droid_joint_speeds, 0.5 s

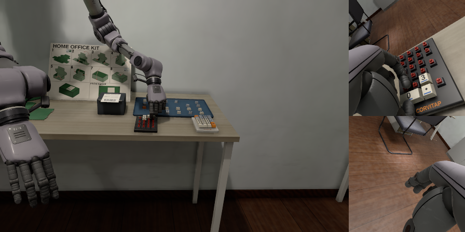R joints 22 -13 63 -16 -49 8, 611 -159 93, 0 0 -100, 100 0 0, 96, tips 15 -12 123, 26 105 124, 5 106 125, -16 106 122, -40 102 103. L joints -19 31 96 54 -44 -39, 347 392 27, 0 -1 -100, -87 50 0, 9, tips 15 -29 109, 22 -62 110, 5 -43 72, -11 -40 64, -27 -38 58. Torso joints 612. Base. Camera 1139 -298 460, -64 67 -38, 70 71 6

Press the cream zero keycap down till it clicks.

[0.00, 0.00, 0.00, 0.00, 0.00, 0.00, 0.00, 0.000, 0.000, 0.000, 0.000, 0.000, 0.000, 0.000, 0.000, 0.000, 0.000, 0.000, 0.000, 0.000, 0.000, 0.000, -0.01, 0.01, 0.03, -0.01, -0.01, 0.03, 0.98, 0.000, -0.011, 0.000, -0.001, 0.010, 0.000, 0.000, 0.000, 0.002, 0.000, 0.000, 0.002, 0.000, 0.000, 0.002, 0.000, 0.000, 0.000, 0.000]
